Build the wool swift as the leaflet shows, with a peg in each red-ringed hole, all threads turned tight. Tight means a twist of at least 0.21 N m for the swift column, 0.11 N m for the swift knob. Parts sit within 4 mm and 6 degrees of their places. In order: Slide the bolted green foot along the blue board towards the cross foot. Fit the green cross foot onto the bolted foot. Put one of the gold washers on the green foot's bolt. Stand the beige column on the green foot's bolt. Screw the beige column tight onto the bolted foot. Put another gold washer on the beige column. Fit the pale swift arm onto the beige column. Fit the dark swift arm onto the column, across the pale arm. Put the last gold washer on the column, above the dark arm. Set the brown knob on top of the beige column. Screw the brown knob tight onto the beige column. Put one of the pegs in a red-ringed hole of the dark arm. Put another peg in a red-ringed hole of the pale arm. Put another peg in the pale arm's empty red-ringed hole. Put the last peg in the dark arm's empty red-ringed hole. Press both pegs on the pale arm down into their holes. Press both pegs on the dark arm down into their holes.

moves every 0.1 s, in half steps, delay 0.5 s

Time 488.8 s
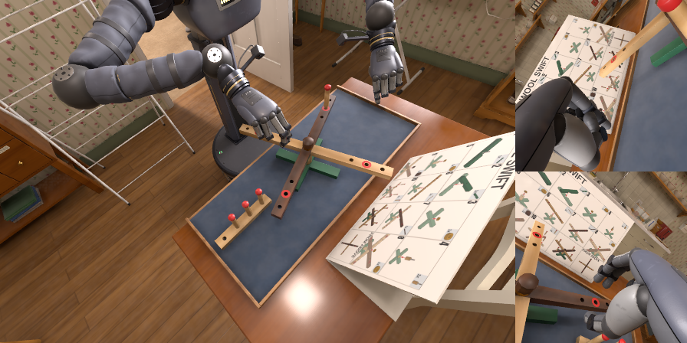C558 R497611341521594474561466428042t515519624i524575625m506576625r490540566l479539559e392569358 L575628384518592466522530593000t521456580i518452624m506456575r490460567l478461560e586575500

R437538421518526508500e494494502
R443548431520526508500e508500496
R455554441520524506500e516504492
R471554462516518506500
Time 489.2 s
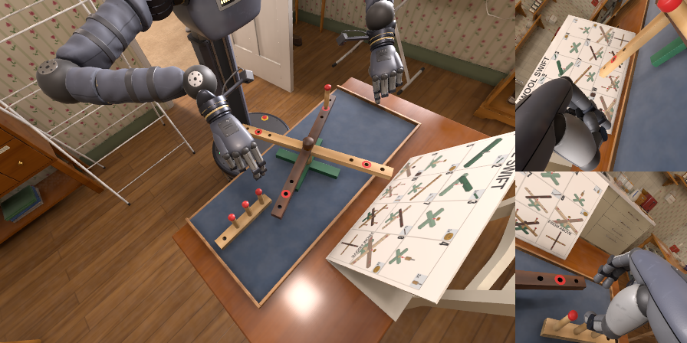C558 R481615323513596476547473416042t515519624i524575625m506576625r490540566l479539559e383567362 L575628384518592466522530593000t521456580i518452624m506456575r490460567l478461560e586575500

R486542480510512504500
R494526494
R498508500500502500500
hold
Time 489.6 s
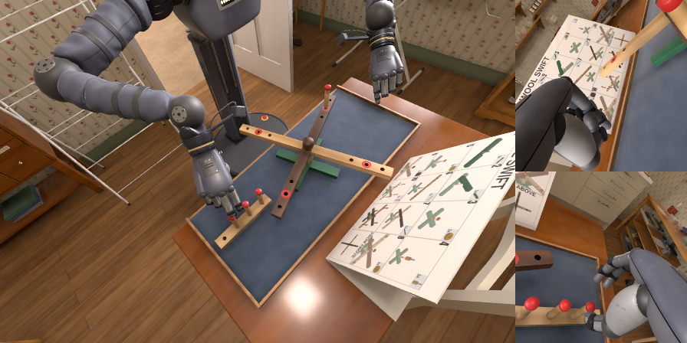C558 R468625307504599489531488406042t515519624i524575625m506576625r490540566l479539559e382566363 L575628384518592466522530593000t521456580i518452624m506456575r490460567l478461560e586575500

hold
R502518500500500502500t500503500i500496500m500496500
R502536500t500504500i500495500m500495500
R502542500
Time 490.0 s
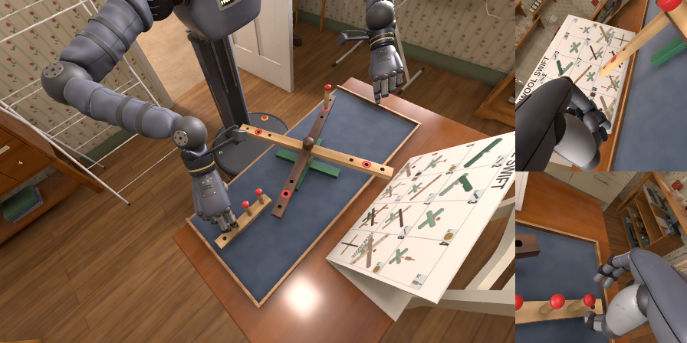C558 R465632303501600496524495403042t515519624i524575625m506576625r490540566l479539559e385568361 L575628384518592466522530593000t521456580i518452624m506456575r490460567l478461560e586575500

R500534498500502500500m500498499
R500530500t500507499i499497499m500497499r500500498l500501498
R500528502t500499500i500499500m500499500r499500500l501500500
R500526502t500503500i500498500m500498500r500500499l501500499
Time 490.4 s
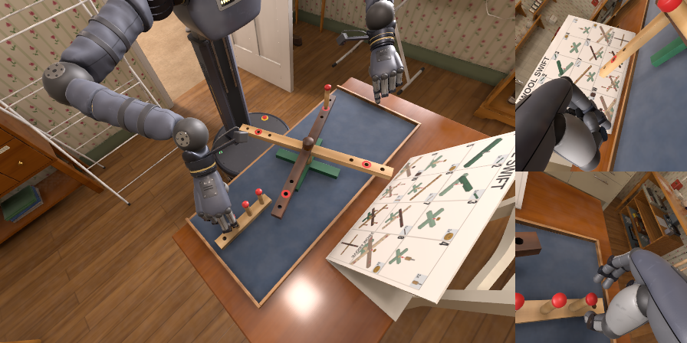C558 R465635304501600496524496403038t515520624i524573625m506573625r490540566l479539559e386568361 L575628384518592466522530593000t521456580i518452624m506456575r490460567l478461560e586575500

R498524500t500498501i500501501m500501501r500500501l500500501
R498514500l500500501
Rr500500501
hold
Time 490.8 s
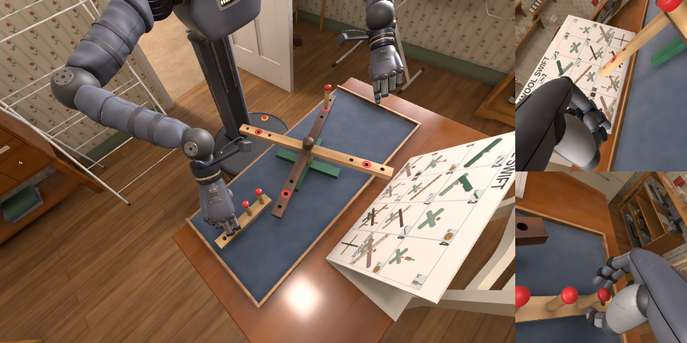C558 R465642303500600496523496403029t515525624i524569625m506569625r490540565l478539558e388571361 L575628384518592466522530593000t521456580i518452624m506456575r490460567l478461560e586575500

hold
Rt500506500i500494500m500494500
hold
R500500500t500506500i500493500m500494500
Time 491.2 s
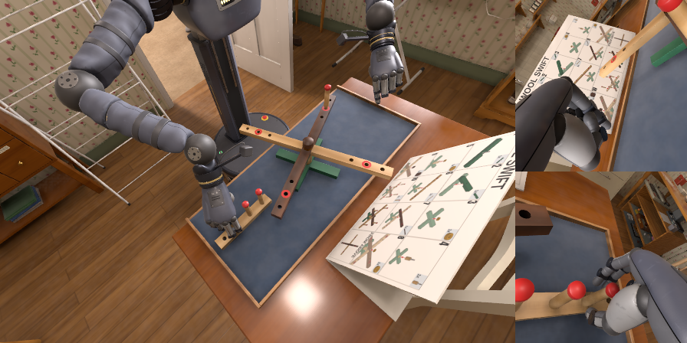C558 R465647304500600496523496403032t515523625i524570626m506570626r490540566l479539560e389573361 L575628384518592466522530593000t521456580i518452624m506456575r490460567l478461560e586575500

Rt500505500i500493500m500494500
Rt500504500i500493500m500494500
Rt500505500i500493500m500494500
Rt500505500i500493500m500494500
Rt500501499i500493499m500494499
Rt500504498i499497498m500498498
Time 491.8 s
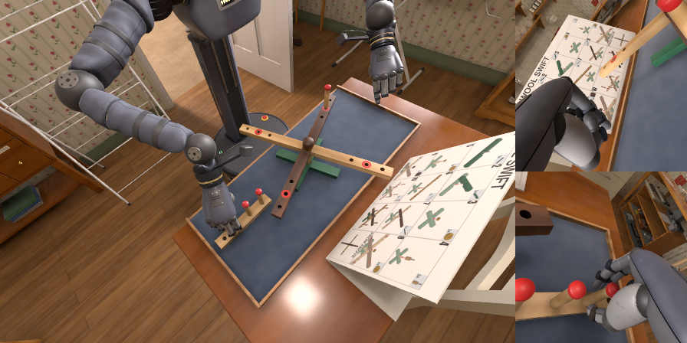C558 R465647304500600496523496403020t515529625i524564626m506564626r490540566l479539560e389573361 L575628384518592466522530593000t521456580i518452624m506456575r490460567l478461560e586575500

Rt501510497i499497498m500497498r500500497l500500498
Rt501512497m500498498l501500497
Rm500497498r500500497
Rt501509498i499495499m500496498r500500497l501501497
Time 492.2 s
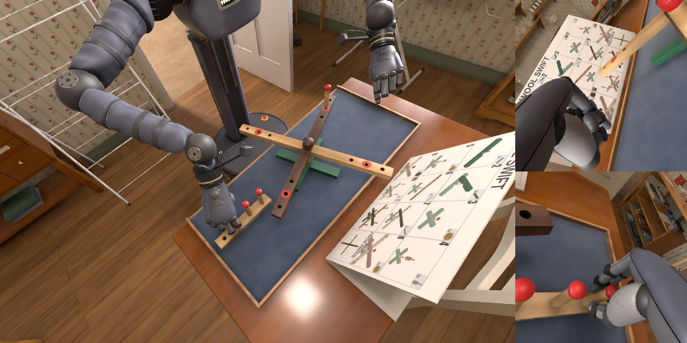C558 R465647304500600496523496403009t515533625i524556627m506558626r490540566l479539560e389573361 L575628384518592466522530593000t521456580i518452624m506456575r490460567l478461560e586575500

Ri498495498m500495498r500500497
Rt500508498r500500497l500500498
R500494500r500500497l500500498
R500484500
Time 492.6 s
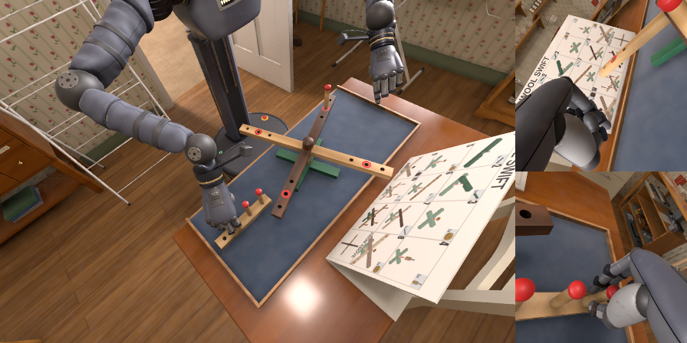C558 R465647304500600496523496403007t515534624i524555626m506557626r490540564l479539558e389573361 L575628384518592466522530593000t521456580i518452624m506456575r490460567l478461560e586575500

R500470500r500501498l500501498
R500458500
R500448500
R502444500500498500500r499501499l500501499
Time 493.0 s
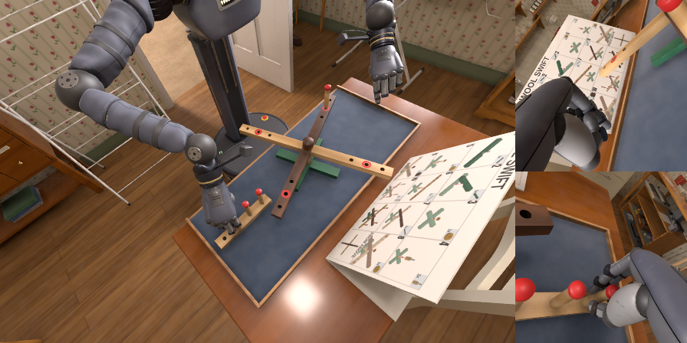C558 R465647304500600496523496403007t515534625i524555626m507557625r490540560l479540555e389573361 L575628384518592466522530593000t521456580i518452624m506456575r490460567l478461560e586575500

R512442506494494498500
R530438513484488494500
R552442523476480490500r500501499l500501499e496488500
R575450529474478490500e516496492
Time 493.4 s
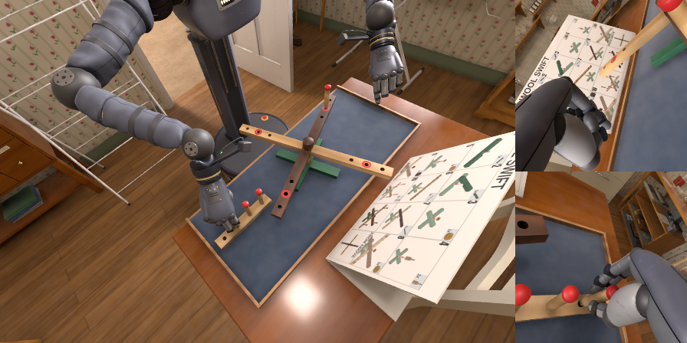C558 R465641304500600496523496403007t515534625i523555626m507557625r490541558l479540552e387571361 L575628384518592466522530593000t521456580i518452624m506456575r490460567l478461560e586575500

R587462532476478490500e530508487
R595472534480478490500e538514485
R595480536484478490500e548514483
R595482534488478492500
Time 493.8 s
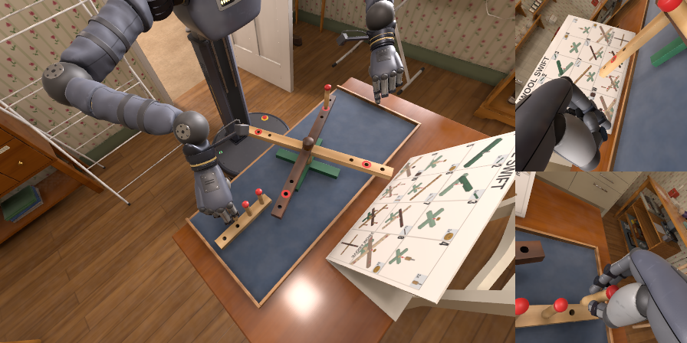C558 R470626305504599488529487405007t515534625i523555626m507557625r490541557l478541552e385567361 L575628384518592466522530593000t521456580i518452624m506456575r490460567l478461560e586575500

R597486534490480492500
R597488534494480494500
R597492532498480498500
R599492530500480500500e576502487
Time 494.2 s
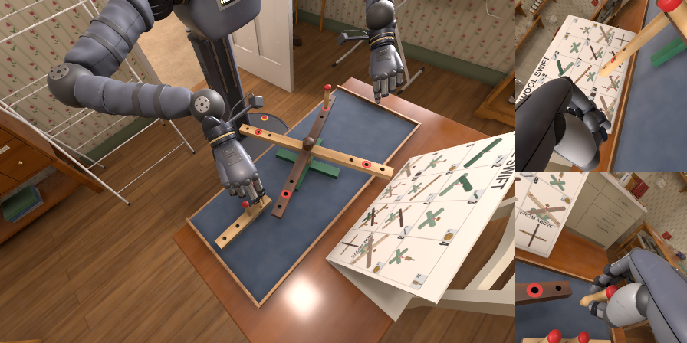C558 R486619311513596474541471414007t515534625i523555626m507557625r490542556l478542551e391569359 L575628384518592466522530593000t521456580i518452624m506456575r490460567l478461560e586575500

R599496532502480504500
R599496532506478508500
R599498532510478512500
R601500530512478514500
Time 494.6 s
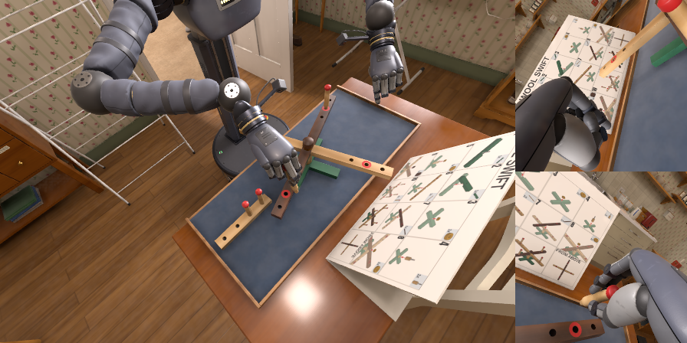C558 R508616318522593470552462424007t515534625i523555626m507557625r490542556l478542551e403573356 L575628384518592466522530593000t521456580i518452624m506456575r490460567l478461560e586575500

R599504528514478518500e606478510
R590508526516478524500e608474518
R572510521516480524500e598476522
R548512513514484520500e574486523
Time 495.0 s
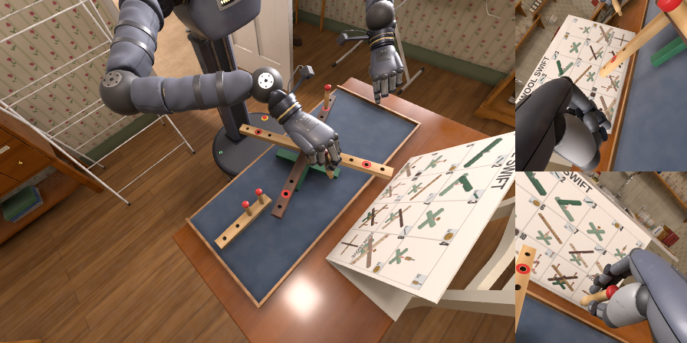C558 R529615326524594475565466432007t515534625i523555626m507557625r490542556l478542551e421573354 L575628384518592466522530593000t521456580i518452624m506456575r490460567l478461560e586575500

R524508506510490512500t501509497i500496499r500501500
R506504502 L498498500500500498500
R498502500
hold
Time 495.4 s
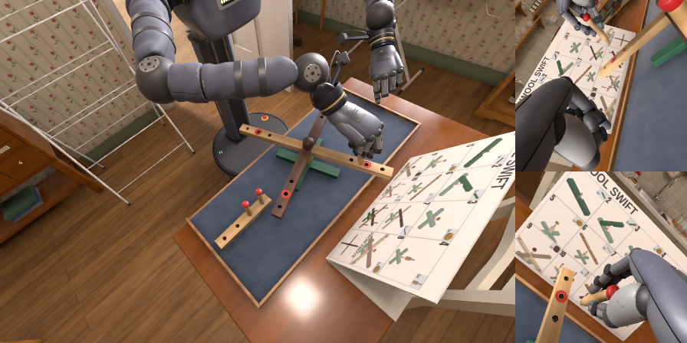C558 R550616332513599489579483441007t515534625i523555626m507557625r490542556l478542551e444569356 L575628384518592466522530593000t521456580i518452624m506456575r490460567l478461560e586575500

hold
R500508500500500502500
R500514498
R500516498502498502500
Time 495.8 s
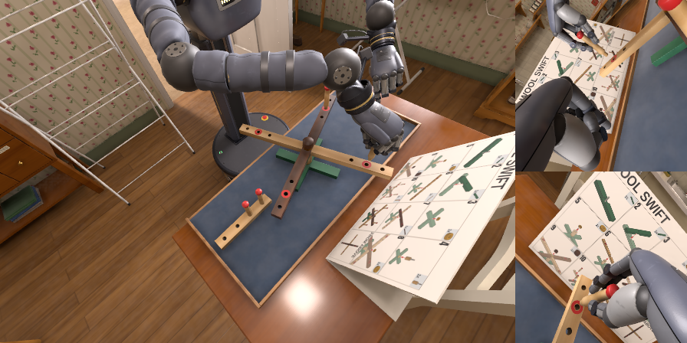C558 R557618335503600498585496447007t516535624i524556626m507557625r490543556l478542551e455567360 L576628384519592466522530593000t521456580i518452624m506456575r490460567l478461560e586575500

R498516498502500502500
R498514498502500502500
R500510500
R500510500
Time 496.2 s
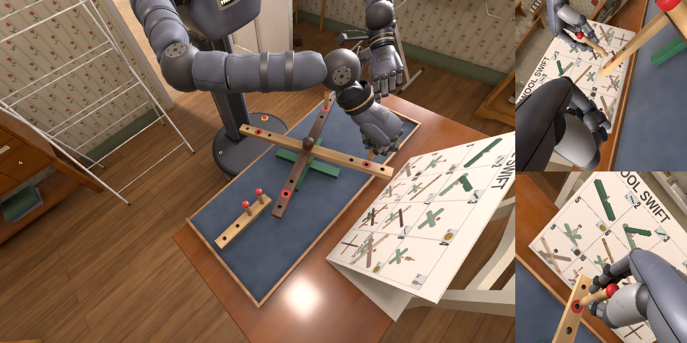C558 R557619335503600497585496447007t516535624i525556626m507557625r490543556l478542551e455567360 L575628384519592466522530593000t521456580i518452624m506456575r490460567l478461560e586575500

R500512500
hold
hold
hold
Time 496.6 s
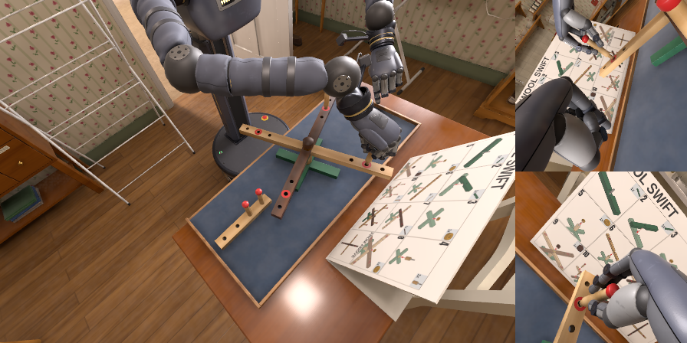C558 R556622334501600499585498447007t516535624i525556626m507557625r490543556l478542551e456569360 L575628384519592466522530593000t521456580i518452624m506456575r490460567l478461560e586575500

hold
R500498500t500504499i499498499m500498499
R500496500t500501500i500500501m500499500
R500488500t500499500i500502500m500502500
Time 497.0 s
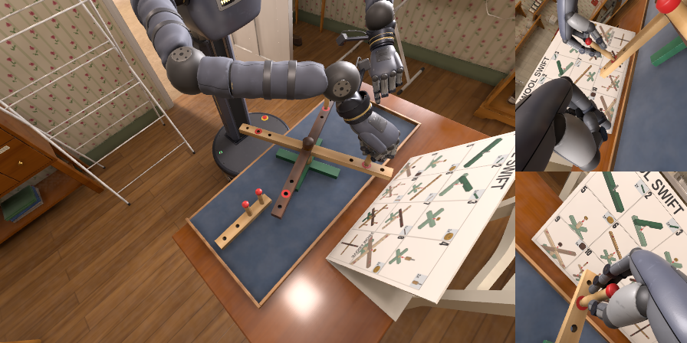C558 R557625334501600499585499448007t516535624i525556626m507557625r490543556l478542551e456570361 L575628384519592466522530593000t521456580i518452624m506456575r490460567l478461560e586575500

R500480500t500497500i500503500m500503500
R500464500t500496499i500504499m500504499
R498452502t500492500i500510500m500508500r500499502l500499501
R496448502498502498500t500485500i499516499m500515500r500500504l501498505
R490450498494504494500t500489500i499514499r500499503l500499503
R462464491486510482500r500497504l501498505
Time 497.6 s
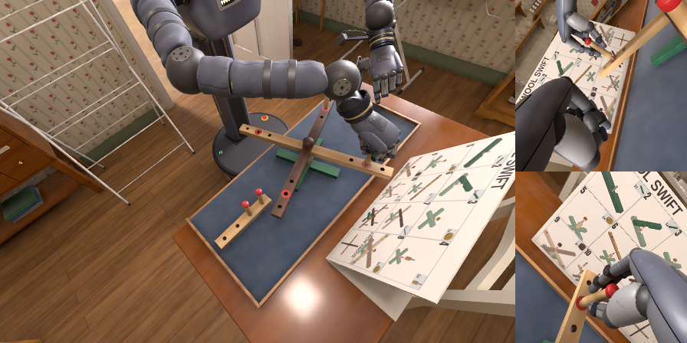C558 R557623334501600499585499448009t516533625i525557627m507558626r490543556l478542551e456569361 L575628384519592466522530593000t521456580i518452624m506456575r490460567l478461560e586575500

R432476485480514472500t499499500i500503500r500498504l500500503e393498466
R406488482477516470500r500498504
R396494480480518474500r500500502l500500502
R396502478486516480500r500500502
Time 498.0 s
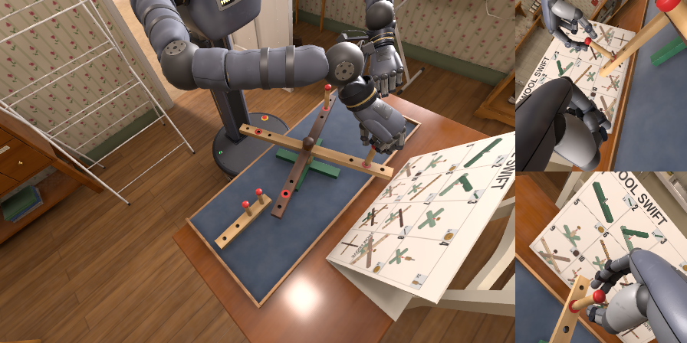C558 R556614334502600498585497447028t516524624i524567626m507568626r490542558l478541553e455565360 L575628384519592466522530593000t521456580i518452624m506456575r490460567l478461560e586575500

R398506476490516488500
R396508476492516494500r500500502
R396512474496516498500l501500501e410494512
R398514474502516504500
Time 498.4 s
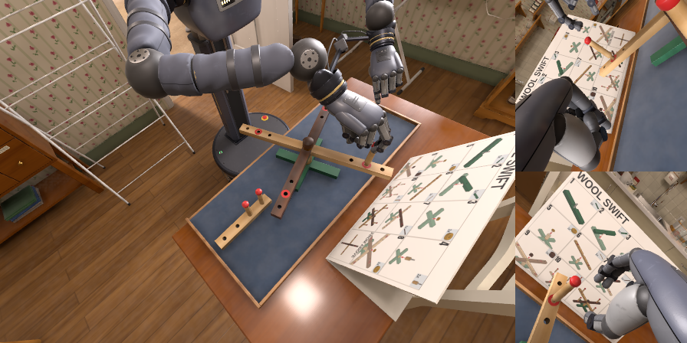C558 R541608330520596481575472440042t515518624i524576625m507575625r490540564l478540557e428567353 L575628384519592466522530593000t521456580i518452624m506456575r490460567l478461560e586576500

R400516474506516508500l500499501
R401522472510516510500
R403528472514516512500
R405536472520516514500
